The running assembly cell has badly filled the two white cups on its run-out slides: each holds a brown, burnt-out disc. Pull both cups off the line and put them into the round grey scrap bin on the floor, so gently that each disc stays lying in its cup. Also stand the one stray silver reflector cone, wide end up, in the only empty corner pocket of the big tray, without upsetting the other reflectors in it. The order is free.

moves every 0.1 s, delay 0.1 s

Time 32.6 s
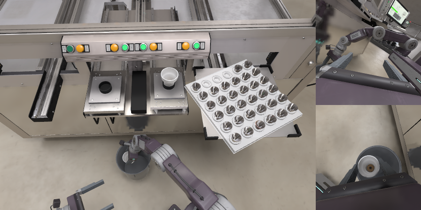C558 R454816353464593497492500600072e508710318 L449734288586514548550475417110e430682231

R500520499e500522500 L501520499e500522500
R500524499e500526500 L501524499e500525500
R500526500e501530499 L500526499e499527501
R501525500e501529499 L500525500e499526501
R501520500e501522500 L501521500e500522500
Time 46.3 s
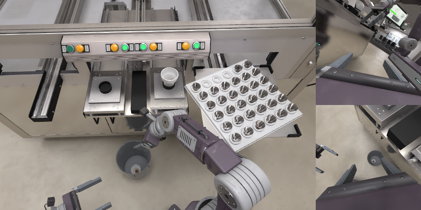C558 R485695335456588517536500593088e548617272 L449723288586514548550475417110e430671231

R520447500500505500500
R521449505500505500500
R522455513499507500500
R522462521499509500500
R521471529500513500503
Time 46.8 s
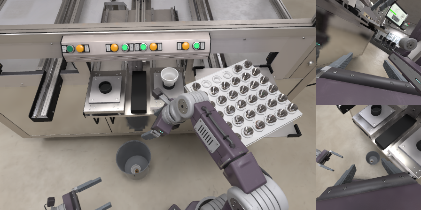C558 R496669337457588521545500589091e553617266 L449723288586514548550475417110e430671231

R521478534501517500500
R521485541501519500500
R521489545501520500500
R522492549501520500500
R522493550501520500500
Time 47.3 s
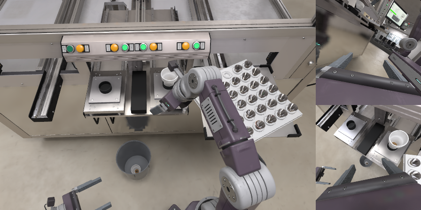C558 R507658356465588533569501572094e550618276 L449723288586514549550475417110e430671231

R521493550501519501500
R520494546501518500500
R517495537501515500500
R511496526502510500500
R506497514502505500500
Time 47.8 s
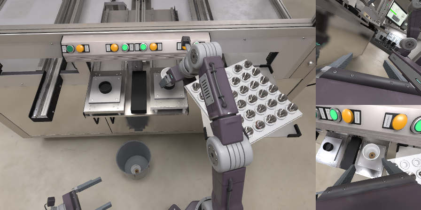C558 R516655378476588541587501549094e546625296 L449723288586514549550475417110e430671231

R502498504501502500500
hold
hold
hold
R497506506
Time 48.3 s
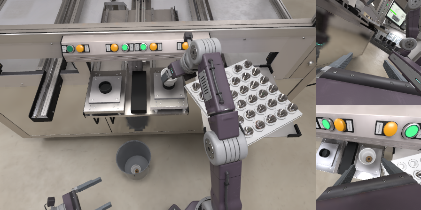C558 R518655383479587544590501543094e545627299 L449723288586514548550475417110e430671231

R494513513500500500494
R491517518
R491518518
R492515515
R494511512
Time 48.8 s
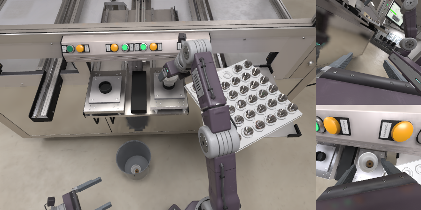C558 R514663391479588543590501543088e543631305 L449723288586514549550475417110e430671231

R497505506
R499501501
R500499499501500500497
hold
hold
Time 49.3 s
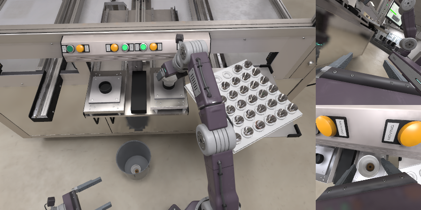C558 R513665393479587544590500543088e542633308 L449723288586514548550475417110e430671231

R500499499500500500494
hold
R500499499500500500494
hold
R501499499500500500494
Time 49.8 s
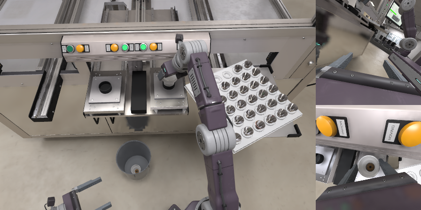C558 R513665394479587544590500543075e542633308 L449723288586514548550475417110e430671231

hold
R501499498500500500494
hold
R500499499500500500494
hold
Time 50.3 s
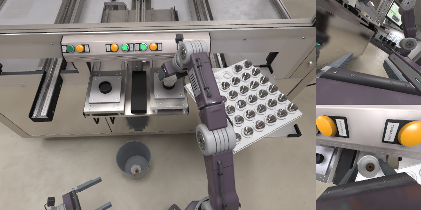C558 R513665393479587544590500543073e542633308 L449723288586514548550475417110e430671231

hold
hold
R501494498503500502500
R502489496505500503500
R503485494507500503500
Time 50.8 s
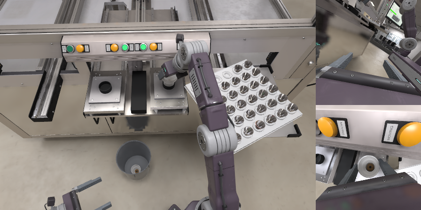C558 R513664393478586546590501543073e543632307 L449723288586514548550475417110e430671231

R503485494507500503500
R502487495506500503500
R501490496505500502500
R499494493502499501500
R496497487500497500500
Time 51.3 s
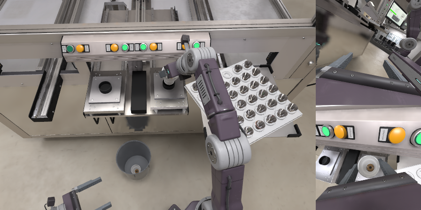C558 R514658391474580555590500543073e546625296 L449723288586514548550475417110e430671231

R490498475499493499500
R485496463498490498500
R481495453497487498500
R479496447496485498500
R478497445496484498500
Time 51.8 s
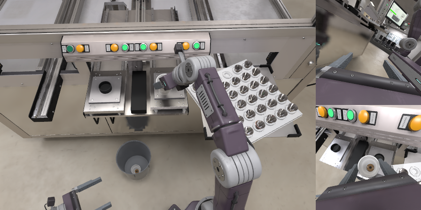C558 R508657377469581549584499555073e547620285 L449723288586514548550475417110e430671231

R477499445496484497500
R476505447496483497500
R476513451495482497500
R476525459496484498500
R476536469497487499500
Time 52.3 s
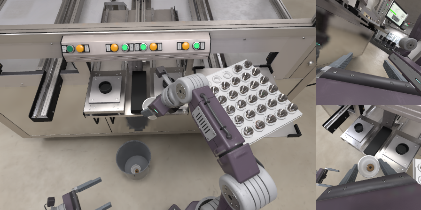C558 R494660348460586532562499578073e550617272 L449723288586514548550475417110e430671231

R478545480498490500500
R481550489499492500500
R483552494500493499500
R483553497500493499500
R483553498499493500500
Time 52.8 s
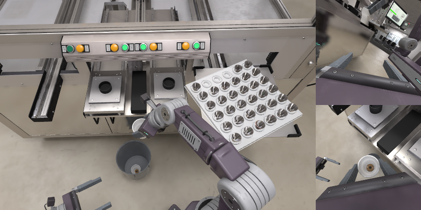C558 R483685340457587524548500588073e549617271 L449723288586514548550475417110e430671231

R484553498499493500500
R484553498500493500500
R484553498500493500500
R484553498500493499500
R484553499500493499500
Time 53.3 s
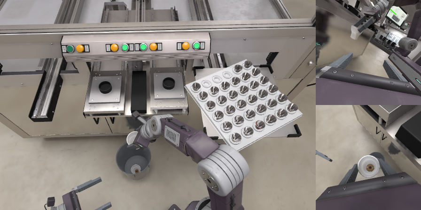C558 R474713339455588517537500593073e539620282 L449723288586514549550475417110e430671231

R484553500500493500500
R484553502500493500500
R484553505500493500500
R485553508500494500500
R485552512501496500500
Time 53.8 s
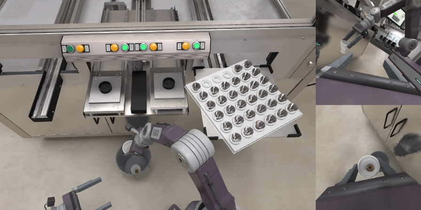C558 R466742340455589510524501597073e525632298 L449723288586514549550475417110e430671231

R485551516
R485549519501502501500
R485548523501506502500
R485547527501508502500
R486546530501508502500
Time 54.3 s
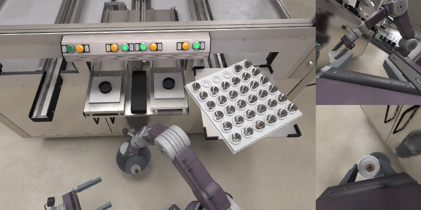C558 R459766348455589511525501597073e513654312 L448723288586514549551475417110e430671231

R487544532501507502500
R487543534501507502500
R487541534501507502500
R488538531502507502500
R491529525502506501500
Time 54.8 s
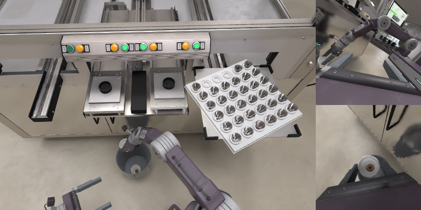C558 R452789364455588516537501593073e509682320 L448723288586514549551475417110e430670231

R494520517501504501500
R497510509501503501500
hold
hold
R501499500
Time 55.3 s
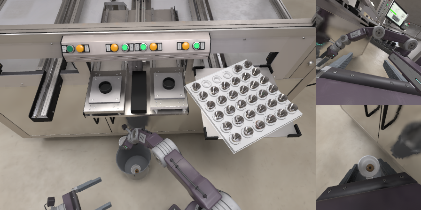C558 R449799372455587521543500590073e510698319 L449723288586514548550475417110e430670231

hold
hold
R501500499 L501500499
R501502499 L501503499
R501506499e500508500 L501506500e500508501
R501510500e500512500 L501510500e500513500
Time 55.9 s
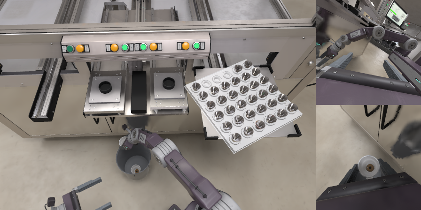C558 R449799372455587521543500590073e510699319 L449723288586514548550475417110e430671231

R501513500e500516500 L501514500e500516500
R500516500e500519500 L500517499e499519500
R500520499e500522500 L500520499e499522500
R500524499e500526500 L500524499e499525500
R501525499e501529499 L501526500e499527501
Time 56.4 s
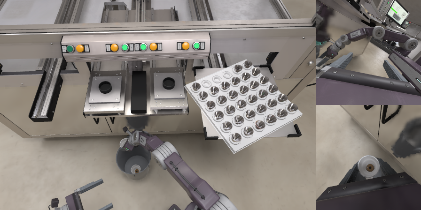C558 R449807372456587521543500590073e510708319 L449731288586514548550475417110e430680231

R501522499e501525499 L501522499e499523501
R501518500e500521500 L501519499e500520500
R500518500e500520500 L500518499e500520500
R500521499e500523500 L500521500e500523500
R500521499e500523500 L500522500e500524500
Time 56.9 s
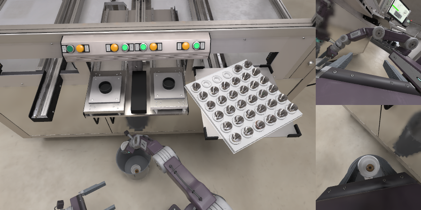C558 R449820372455587521543500590073e510720319 L449744288586514548550475417110e430691231

R501521499e500523500 L501522500e500524500
R501521500e501523500 L501521499e500523500
R501522500e501524500 L501522499e500523500
R501522499e500525500 L500522500e500524500
R500519499e500521500 L500519500e500522500
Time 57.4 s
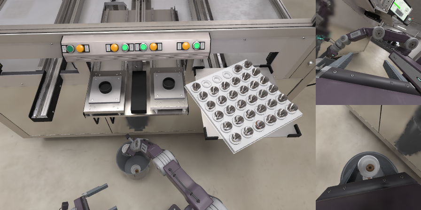C558 R449832372455587521543500590073e510732319 L449756288586514548550475417110e430703231

R500519499e500521500 L501520499e500522500
R500519500e500522500 L501520499e500522500
R501521500e501523500 L500522500e500523500
R501520499e500523500 L500521500e500523500
R501518499e500520500 L501518499e500520500
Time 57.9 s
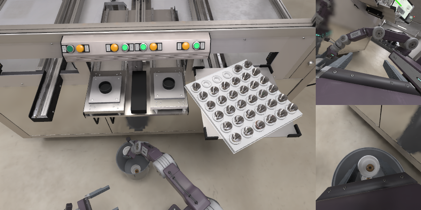C558 R449844372455587521543500590073e510744319 L449768288586514548550475417110e430715231

R500517500e500519500 L501517499e500519500
R500519500e500522500 L501520500e500522500
R500520499e500522500 L500521500e500523500
R501520499e500522500 L500521499e500523500
R501519500e500521500 L500519499e500521500
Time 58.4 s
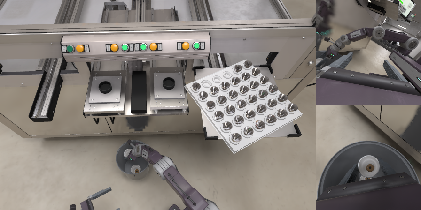C558 R449853372455587521543500590073e510754319 L449777288586514548550475417110e430726231

R501520500e500522500 L501520500e500522500
R500520500e500522500 L501520500e500522500
R500521499e500524500 L500522500e500524500
R500520499e500523500 L500521499e500523500
R500520499e500523500 L501521499e500522500
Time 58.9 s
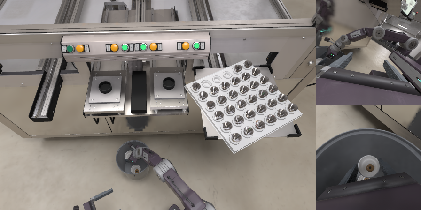C558 R449865372455587521543500590073e510766319 L449789288586514548550475417110e430737231

R501519500e500521500 L501519500e500521500
R501519500e500521500 L500519500e500521500
R501519500e500522500 L500520500e500522500
R500518499e500520500 L500518499e500520500
R500518499e500520500 L501518499e500520500
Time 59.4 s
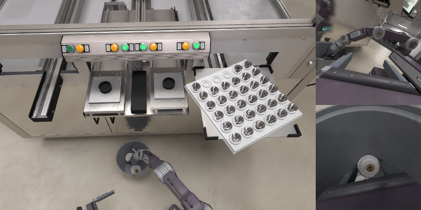C558 R449877372455587521543500590073e510777319 L449801288586514548550475417110e430748231

R500517500e500519500 L501517499e500519500
R500515500e500516501 L500515500e501518500
R501510500e500511501 L500511500e501515500
R501507499e500508501 L500508500e500510500
Re500505500 Le500506499
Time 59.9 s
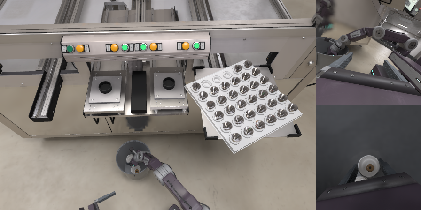C558 R449885372455587521543500590073e510785319 L449809288586514548550475417110e430757231

hold
R500499500 L501500499
R500499500
hold
hold
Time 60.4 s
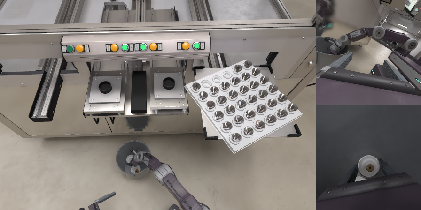C558 R449886372455587521543500590073e510786319 L449810288586514548550475417110e430758231

R501506500
R502513500
R502515500
R501511500
R500506500
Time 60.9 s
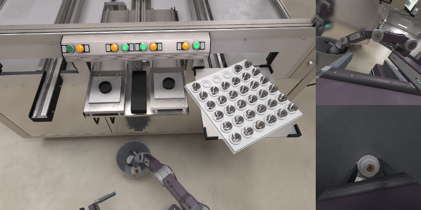C558 R450891372456587521543500590073e511791319 L449810288586514548550475417110e430758231

R500501500500500500512
hold
hold
hold
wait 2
R500487499
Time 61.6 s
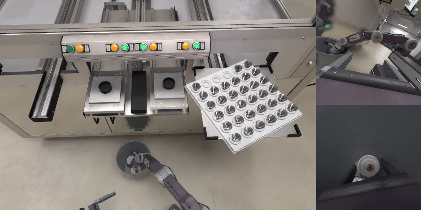C558 R450892372456587520543501590085e511794318 L449810288586514548550475417110e430758231

R500473500
R500458500
R501450499
R501444499
R501443499
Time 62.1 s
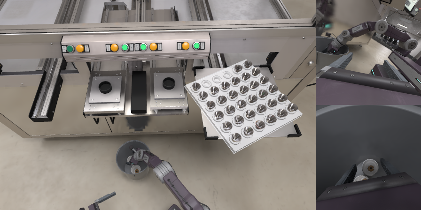C558 R449874372455587521543500590085e509776320 L449810288586514548550475417110e430758231

R501442499
R502443498
R505443495
R508444492500499500511
R513447486500496500500
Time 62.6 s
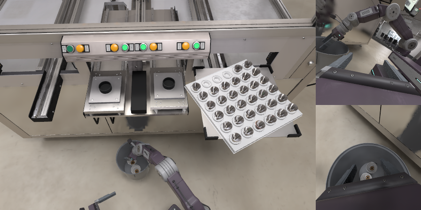C558 R451845371455587521543500590085e512750317 L449810288586514548550475417110e430758231

R518451480499493500519
R522456476499492500500
R523461474500493500504
R520471478500494500500
R515480484499495500500
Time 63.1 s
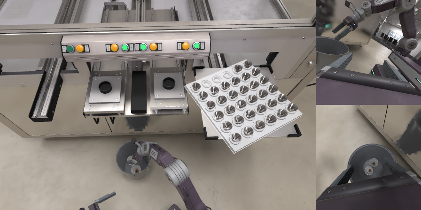C558 R460821360452586517533499594110e522727307 L449810288586514548550475417110e430758231

R508490491
hold
hold
hold
hold
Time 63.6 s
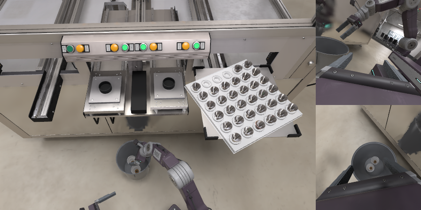C558 R463818357452586515530500595110e526723304 L449810288586514548550475417110e430758231

hold
hold
R501499501
hold
R500499500
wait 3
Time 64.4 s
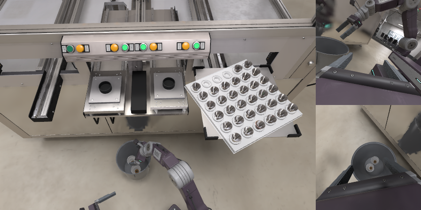C558 R463818357452586515530501595110e526723304 L449810288586514548550475417110e430758231

hold
hold
hold
hold
hold
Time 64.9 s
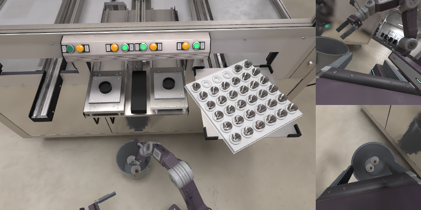C558 R463818357452586515530500595110e526723304 L449810288586514548550475417110e430758231

done
